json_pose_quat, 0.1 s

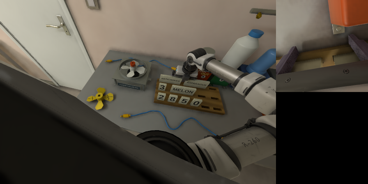R 783 -8 22, 21 6 -98, 25 -97 -1, 110. Base. Camera 236 32 556, 52 26 -82, 44 -90 0
{"arm": {"position": [0.783, -0.008, 0.022], "rotation": [0.018, -0.986, -0.125, -0.107], "gripper": 0.110}, "base": [0.000, 0.000, 0.000]}

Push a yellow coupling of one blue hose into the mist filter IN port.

{"arm": {"position": [0.771, -0.011, 0.021], "rotation": [0.017, -0.987, -0.123, -0.100]}}
